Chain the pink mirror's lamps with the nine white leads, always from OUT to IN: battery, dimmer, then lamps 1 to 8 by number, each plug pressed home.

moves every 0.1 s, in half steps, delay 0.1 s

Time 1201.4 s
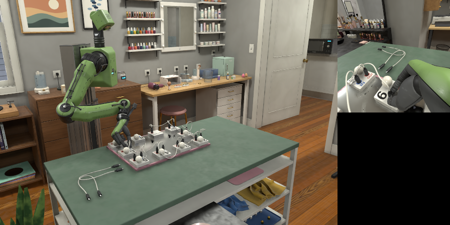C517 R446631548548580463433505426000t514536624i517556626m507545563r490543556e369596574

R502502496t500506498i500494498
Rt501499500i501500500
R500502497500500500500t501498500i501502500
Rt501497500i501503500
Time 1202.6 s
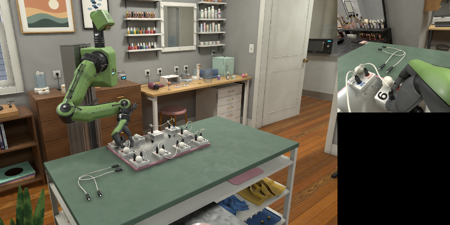C517 R447631548547580462433505426013t515527625i516566625m507544570r490540565e369595574

R482460515492500499500
R477450519489498496500m500500502
R478444518486494493500m500500502
R488446510484488493500m500500502
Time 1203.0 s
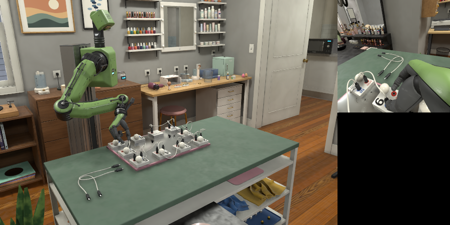C517 R443622551549576458434501425012t515528624i516566625m506544572r490540566e367591571

R513458494485478497500
R537474479485470504500m500500501
R552486472488464510500
R555490472488462510500
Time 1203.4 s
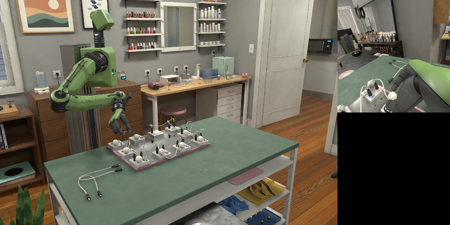C517 R447615549556572459447493415012t515528624i516566625m506543574r490540566e366578563

R558490473489462509500
R559492474489464509500
R560492476489464509500
R562492477489462509500
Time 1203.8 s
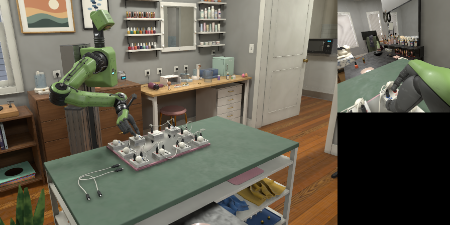C517 R459613544560573469472483406012t515528624i516566625m506543574r490540566e370568559

R562490480491460508500
R560490481491460508500
R557490484492462506500
R554488484492462506500
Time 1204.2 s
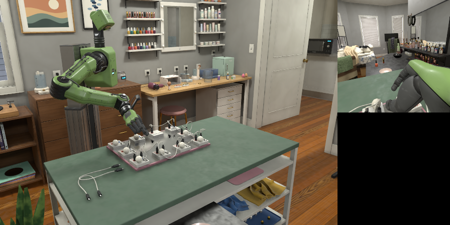C517 R471611540563575481500475403012t515528624i516566625m506543574r490540566e373560556

R553488485492460506500
R551488489492460506500
R546490493494462505500
R540490492495462504500
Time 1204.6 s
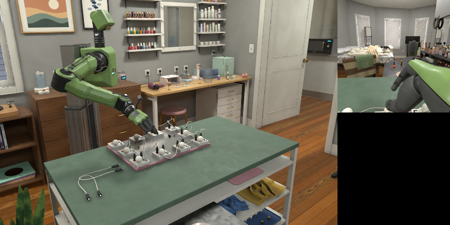C517 R482609537563577494528471408012t515528624i516566625m506543574r490540566e377551554

R535490495495460504500
R529488497495460504500
R522488498494460502500
R517490499494460502500
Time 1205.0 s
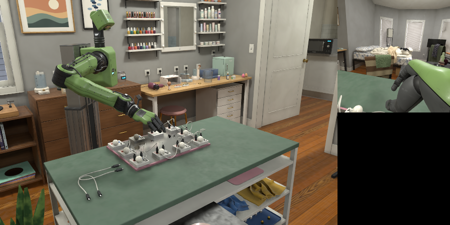C517 R488607537560580509553469421012t515528624i516566625m506543574r490540566e379547553

R513490500495460504500
R507490502495460504500
R500492503497460503500
R491490502496460501500
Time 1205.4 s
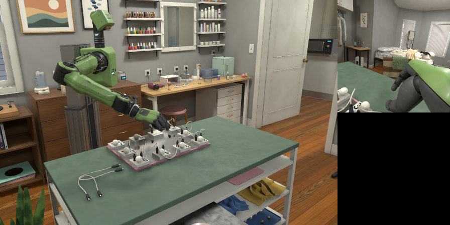C517 R490606537554582522574468440012t515528624i516566625m506543574r490540566e381544553

R486488501496462501500
R478488502496462501500
R471492503496460501500
R466492502496460501500
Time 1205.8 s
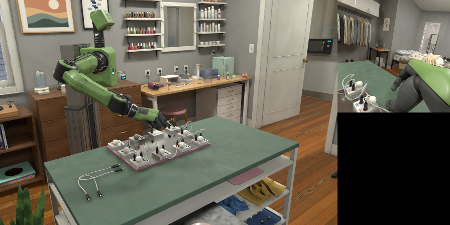C517 R486603538545583533587467464012t515528624i516566625m506543574r490540566e382542553

R459494500497460500500
R452496498496460498500
R445498499495460497500
R438498497495460497500
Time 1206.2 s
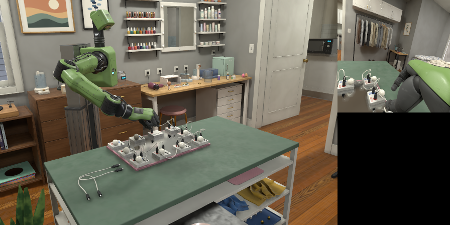C517 R477602538535584541593465491012t515528624i516566625m506543574r490540566e382541553

R434498495493460495500
R431498492492460494500
R430498491491462489500
R430498491490464488500
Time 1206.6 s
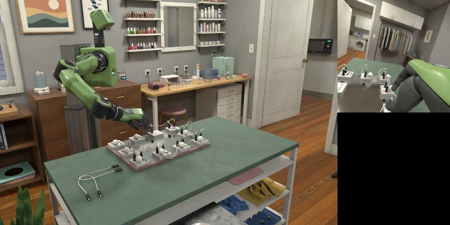C517 R463602537527585545590461519012t515528624i516566625m506543574r490540566e382542553

R431498489489464486500
R433498488486466483500
R440498487483470480500
R444498486482472478500
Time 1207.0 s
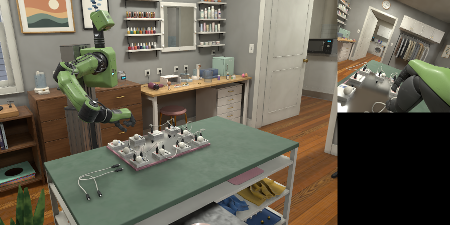C517 R449602534526586544578454543012t515528624i516566625m506543574r490540566e382544553

R453500487481474477500
R459500485480476475500
R466500484478478477500
R470500486477480475500
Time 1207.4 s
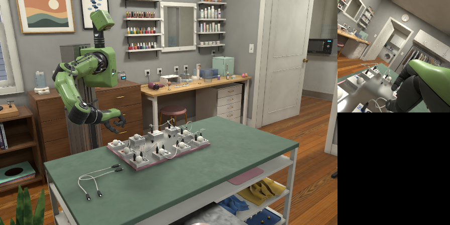C517 R440602531534587536560450562012t515528624i516566625m506543574r490540566e381545553

R474500488477480475500
R476500486477482472500
R480500485477482472500
R484502484477484472500
